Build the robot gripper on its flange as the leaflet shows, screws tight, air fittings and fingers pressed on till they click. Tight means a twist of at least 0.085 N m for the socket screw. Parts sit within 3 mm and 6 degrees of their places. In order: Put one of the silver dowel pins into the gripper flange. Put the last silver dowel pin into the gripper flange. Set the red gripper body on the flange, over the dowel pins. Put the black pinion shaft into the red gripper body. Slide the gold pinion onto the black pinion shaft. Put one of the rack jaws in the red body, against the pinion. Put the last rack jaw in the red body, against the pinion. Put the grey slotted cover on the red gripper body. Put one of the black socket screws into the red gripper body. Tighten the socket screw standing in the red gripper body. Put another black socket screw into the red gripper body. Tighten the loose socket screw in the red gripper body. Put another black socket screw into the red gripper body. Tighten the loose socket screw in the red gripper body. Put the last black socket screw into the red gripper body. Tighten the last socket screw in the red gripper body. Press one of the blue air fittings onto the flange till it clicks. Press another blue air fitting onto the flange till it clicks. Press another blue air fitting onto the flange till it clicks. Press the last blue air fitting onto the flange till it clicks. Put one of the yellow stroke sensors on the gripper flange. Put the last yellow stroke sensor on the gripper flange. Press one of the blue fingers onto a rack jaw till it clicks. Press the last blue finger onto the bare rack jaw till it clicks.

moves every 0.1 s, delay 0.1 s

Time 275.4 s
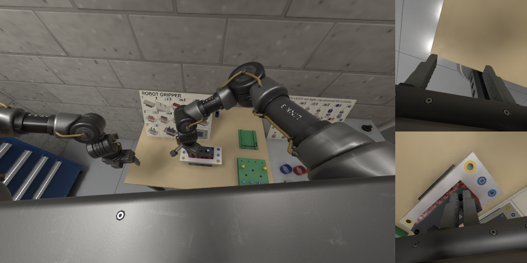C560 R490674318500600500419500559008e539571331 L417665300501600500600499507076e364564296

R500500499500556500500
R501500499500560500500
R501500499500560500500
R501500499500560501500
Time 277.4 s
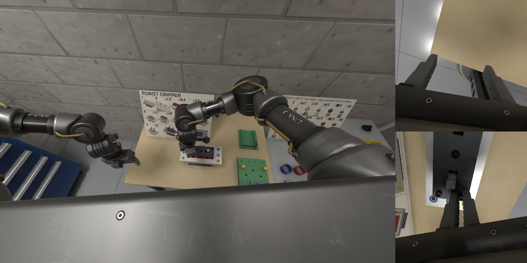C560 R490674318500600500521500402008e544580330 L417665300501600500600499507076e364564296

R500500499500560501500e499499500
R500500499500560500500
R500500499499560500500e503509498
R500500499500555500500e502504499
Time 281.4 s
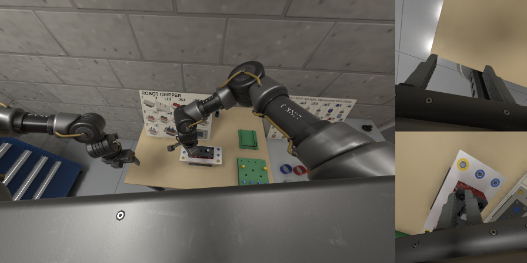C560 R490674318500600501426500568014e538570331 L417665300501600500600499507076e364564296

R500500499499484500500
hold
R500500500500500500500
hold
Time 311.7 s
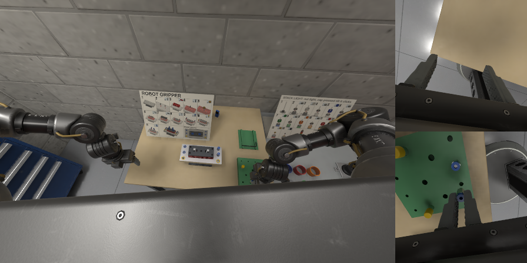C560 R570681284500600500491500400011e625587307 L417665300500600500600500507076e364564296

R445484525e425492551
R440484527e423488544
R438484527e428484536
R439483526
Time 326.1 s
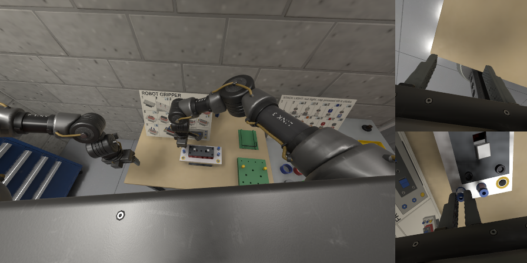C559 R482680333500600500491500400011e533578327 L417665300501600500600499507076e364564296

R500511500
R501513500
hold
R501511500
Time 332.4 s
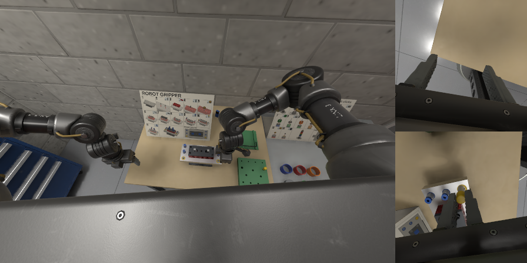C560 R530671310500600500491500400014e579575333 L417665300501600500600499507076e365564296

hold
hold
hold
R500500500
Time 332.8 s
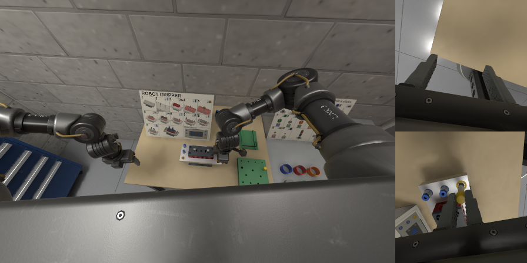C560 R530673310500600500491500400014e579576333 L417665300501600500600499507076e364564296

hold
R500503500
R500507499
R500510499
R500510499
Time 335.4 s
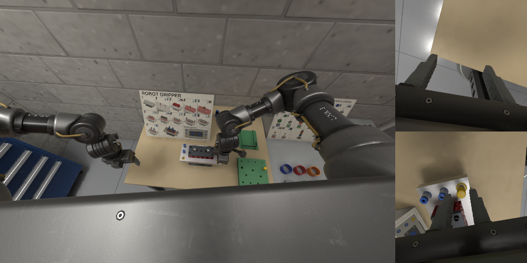C560 R530673310500600500491500400028e580576333 L417665300501600500600499507076e364564296

R534496494
R550505493
R559507491
R563508491e567499473
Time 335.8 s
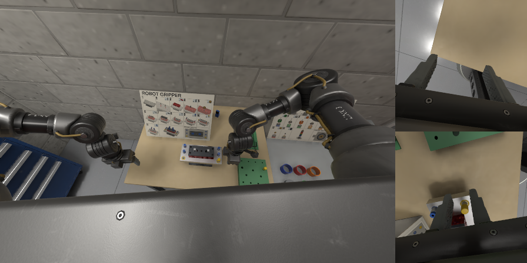C560 R547673308500600500491500400028e598575328 L417665300501600500600499507076e364564295

R562508490e566496468
R561508490e565495462
R561508490e564494456
R560508491
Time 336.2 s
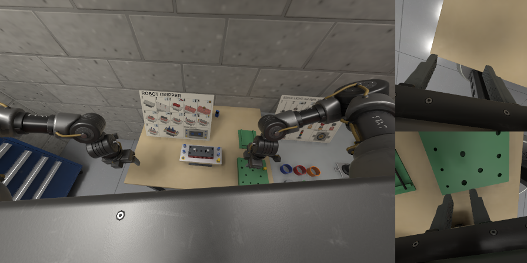C560 R571676304500600500491500400028e623573314 L417665300501600500600499507076e364564296

R559508491e556496445
R551510492e544498450
R540513494
R522518497
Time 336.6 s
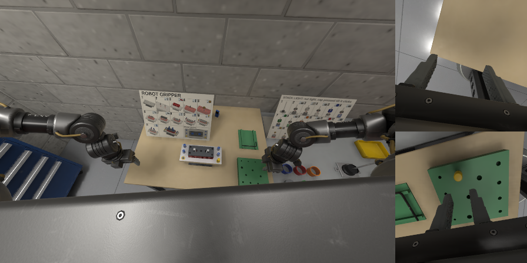C559 R591680301500600500491500400028e640572296 L417665300500600500600500507076e364564296

R509522499
R501520501
R500515501
R500507500
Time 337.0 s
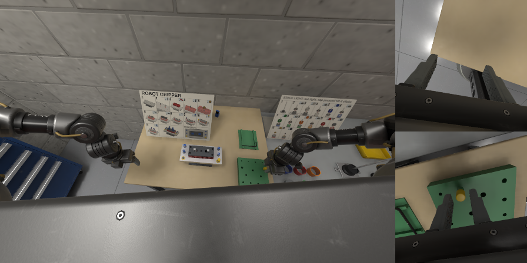C560 R594688301500600500491500400028e641576293 L417665300501600500600499507076e364564295

R500503499
hold
hold
hold
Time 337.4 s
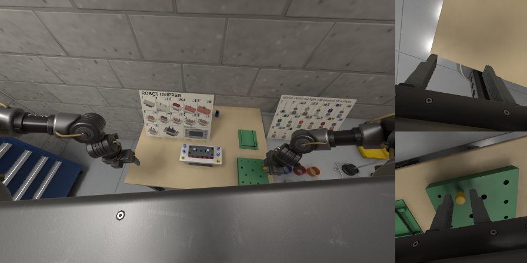C560 R594689301500600500491500400028e641576294 L417665300500600500600499507076e364564296

hold
R500500500500500500472
hold
hold
hold
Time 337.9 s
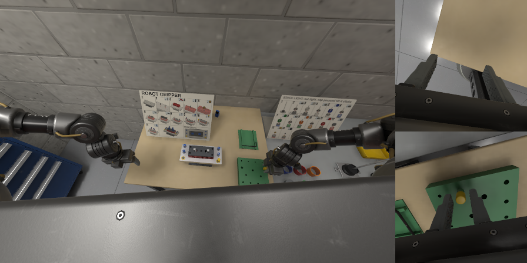C560 R594689301500600500491500400019e640576294 L417665300500600500600500507076e364564296

hold
hold
R500498500
R500491500
R499482500
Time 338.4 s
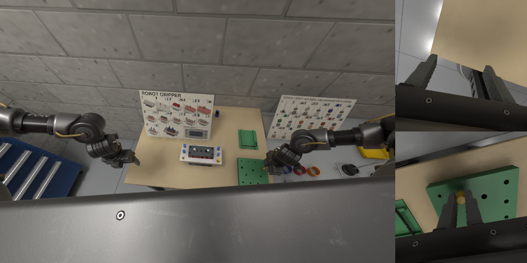C560 R594688301500600500491500400014e641576294 L417665300501600500600499507076e364564296

R497474500
R492471501
R475475503
R457481506e469500540
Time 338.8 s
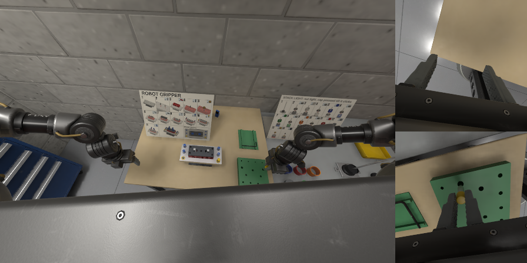C560 R592678301500600500491500400014e641571295 L417665300500600500600500507076e364564296

R441485508e452505555
R435486509e440506558
R432486508e432506556
R432485508e427502551
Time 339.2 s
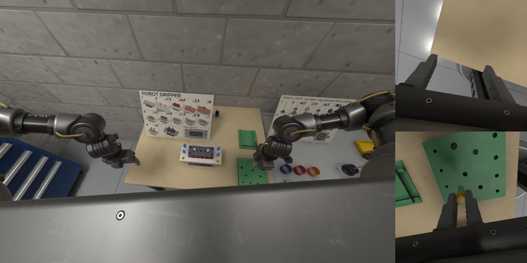C560 R569672304500600500491500400014e620574316 L417665300500600500600500507076e364564295

R433485508e424497544
R432485508
R432485508
R432485508e426490521
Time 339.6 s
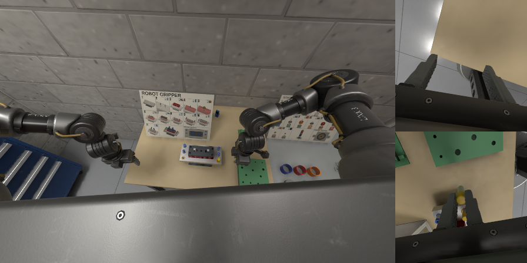C560 R543666307500600500491500400014e590572332 L417665300500600500600500507076e364564296

R432485508e423479517
R433485508e427477511
R434486508e434483504
R434485508e439488498
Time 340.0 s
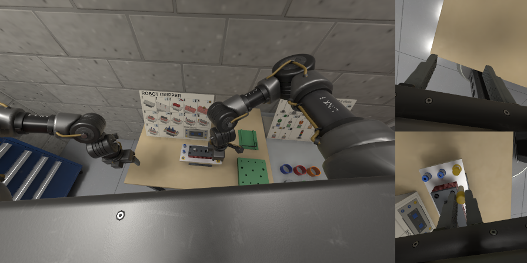C560 R517661310501600500491500400014e562565336 L417665300501600500600499507076e364564296

R433487508e440491494
R433490508e444493491
R441503507e451502488
R452516506
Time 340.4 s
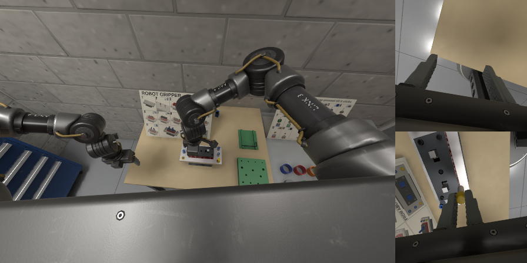C560 R490656314500600500491500400014e539562333 L417665300500600500600500507076e364564296

R471531503
R488539502e489535489
R500535501e500531493
R503525500
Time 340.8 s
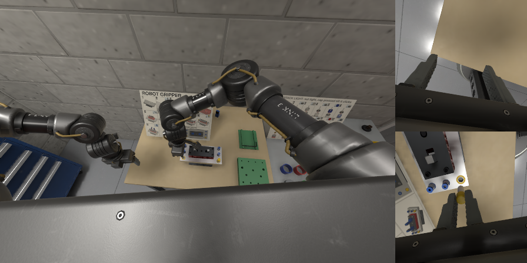C560 R480668315501600500491500400014e532573328 L417665300501600500600499507076e365564296

R502512500
hold
hold
hold
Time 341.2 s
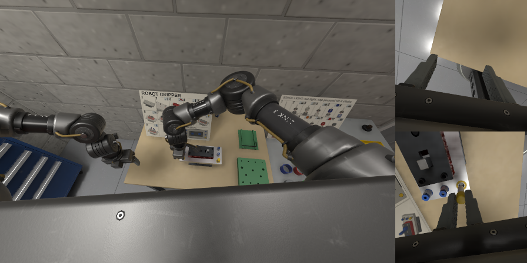C560 R480673315500600500491500400014e532575328 L417665300501600500600499507076e364564296

hold
R501504500
R501509499
R501511499
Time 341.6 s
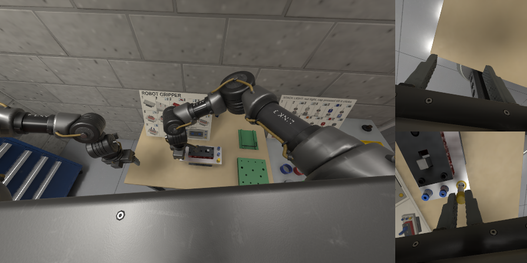C560 R480674315500600500491500400014e532576327 L417665300501600500600499507076e364564296

R500509499
hold
hold
hold
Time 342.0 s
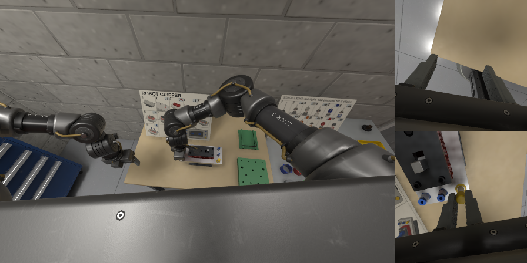C560 R480677315500600500491500400014e532578327 L417665300501600500600499507076e364564296

R500504500
R500508501
R501509500
R501507500
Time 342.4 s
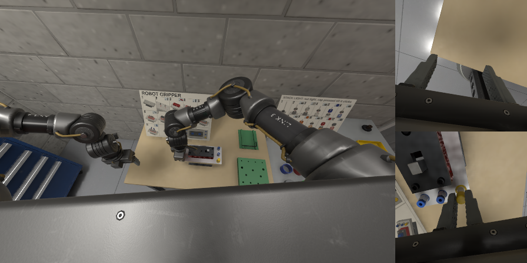C560 R480679315500600500491500400014e532580326 L417665300501600500600499507076e364564296

hold
R500502501
hold
hold
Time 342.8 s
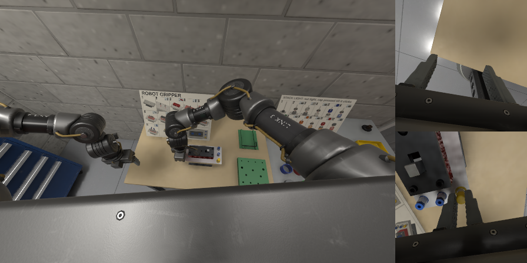C559 R480680315500600500491500400014e532580326 L417665300501600500600499507076e364564296

R500501500500500500514
hold
hold
hold
R500498500
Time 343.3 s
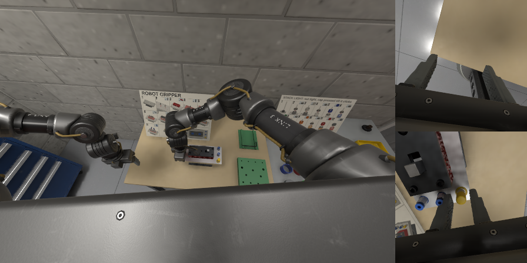C560 R480680315500600500491500400028e532580326 L417665300501600500600499507076e364564295

R500492500
R501484500
R503477501500499500500
R507473503500497500500
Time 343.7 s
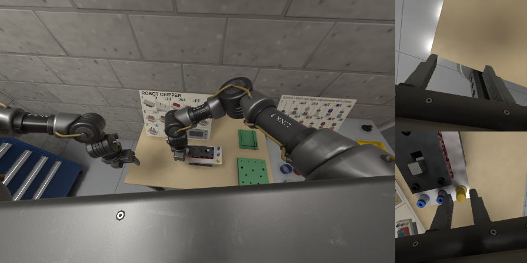C560 R481676315500600500491500400028e533577328 L417665300501600500600499507076e364564296

R519475511499490501500e521476514
R534477520498483501500e537472518
R546479528498477502500
R550479529498475502500
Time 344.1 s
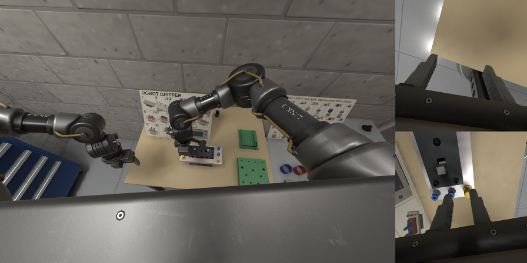C560 R490666320499600499507499400028e546567334 L417665300501600500600499507076e365564296

R553479530498474502500
R552478530498474503500
R552478530498474503500e554471504
R551478530498473503500e550469500
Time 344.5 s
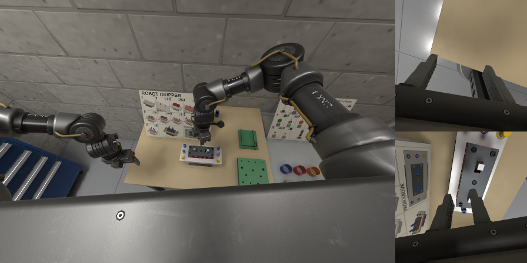C560 R510658332496600495541497409028e567556337 L417665300501600500600499507076e364564295

R552478530499473503500
R550479528499475503500
R545481526499478503500
R537484522499481503500
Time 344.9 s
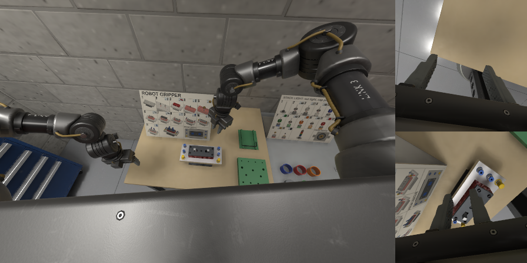C560 R530649343494600492570499429028e585546335 L417665300501600500600499507076e364564296

R526489515499486502500
R516493509500491501500
R507497505
R502498502
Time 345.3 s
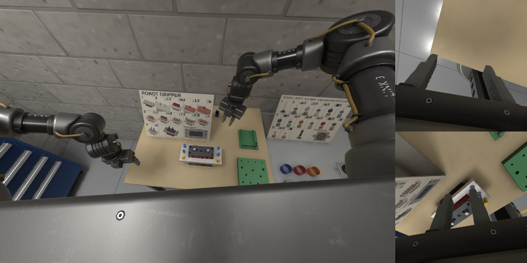C560 R539645349493599490582500442028e591543334 L417665300501600500600499507076e364564296

hold
hold
hold
B503500500
B513500500
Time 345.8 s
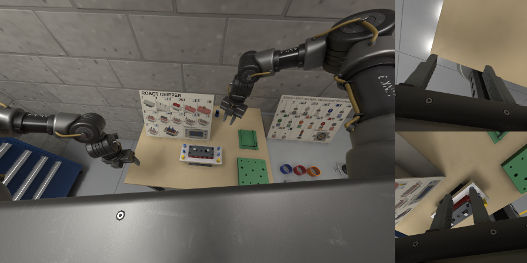C560 R539645349493599490582500442028e591543334 L417665300501600500600499507076e364564296

B527500500
B541500501
B551500502
B558500501
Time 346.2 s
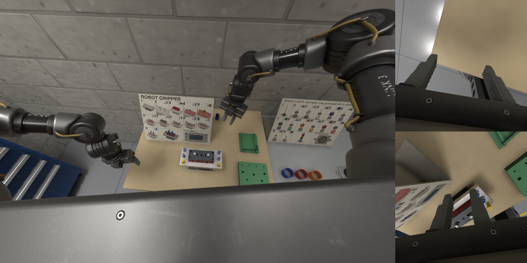C559 R539645350493599491582500442028e591543338 L417665300500600501600499507076e364564300

B561500501
R500500499 B559500501
B555500501
B547500500
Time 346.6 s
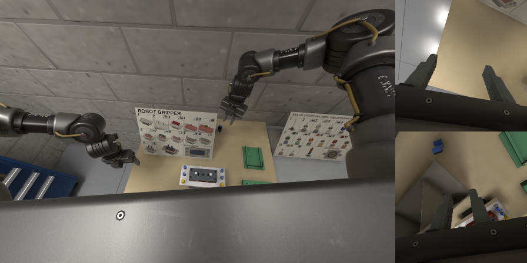C560 R539645349493599490582500442028e591543336 L417665300501600500600499507076e364564298

B534500500
B520500500
hold
hold
